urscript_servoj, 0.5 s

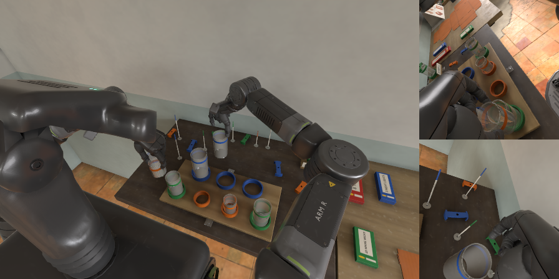R joints 97 19 -82 77 92 -63 -2, 560 31 147, -1 -1 -100, 49 87 -1, 46, tips 15 5 124, 15 88 125, 6 44 74, -10 40 66, -21 39 60. L joints 77 60 -50 130 112 -80 -20, 311 149 168, 0 0 -100, 1 100 0, 22, tips 15 -21 124, 15 -71 125, 7 -45 63, -10 -42 56, -22 -42 51. Torso joints 253. Base. Camera -5 -198 652, 66 32 -68, 39 -92 -6
servoj([1.6884, 0.3347, -1.4286, 1.3487, 1.6068, -1.0944, -0.0415]) # right
rq_move(133) # right
set_thumb([0.015, 0.005, 0.124]) # right
set_index([0.015, 0.088, 0.125]) # right
set_middle([0.006, 0.044, 0.074]) # right
set_ring([-0.010, 0.040, 0.066]) # right
set_little([-0.021, 0.039, 0.060]) # right
servoj([1.3392, 1.0445, -0.8789, 2.2608, 1.9536, -1.3929, -0.3516]) # left
rq_move(197) # left
set_thumb([0.015, -0.021, 0.124]) # left
set_index([0.015, -0.071, 0.125]) # left
set_middle([0.007, -0.045, 0.063]) # left
set_ring([-0.010, -0.042, 0.056]) # left
set_little([-0.022, -0.042, 0.051]) # left
set_torso([0.253])
set_base([0.000, 0.000, 0.0000])

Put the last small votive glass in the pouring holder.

servoj([1.6813, 0.3334, -1.4340, 1.3501, 1.5925, -1.0799, -0.0330]) # right
rq_move(132) # right
set_thumb([0.015, 0.004, 0.124]) # right
set_middle([0.007, 0.044, 0.074]) # right
set_little([-0.021, 0.039, 0.059]) # right
servoj([1.4337, 0.6656, -1.0228, 2.1805, 1.7226, -1.3612, -0.0784]) # left
rq_move(238) # left
set_thumb([0.017, -0.039, 0.120]) # left
set_index([0.017, -0.055, 0.121]) # left
set_middle([0.007, -0.045, 0.062]) # left
set_ring([-0.011, -0.042, 0.056]) # left
set_little([-0.021, -0.041, 0.052]) # left
set_base([0.000, 0.000, -0.0001])
